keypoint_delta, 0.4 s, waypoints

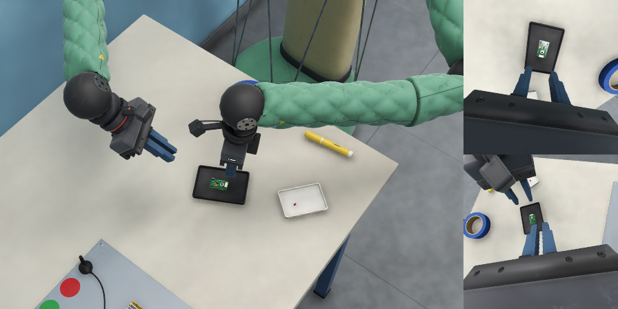R -124 1082 697, 67 73 -13, -19 0 -98, 8. L 7 1154 717, -9 100 2, 20 0 98, 33. Camera 1261, 0 84 54, 100 0 0

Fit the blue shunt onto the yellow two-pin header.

R500500500501500504499500495 L500498500501500500501500500
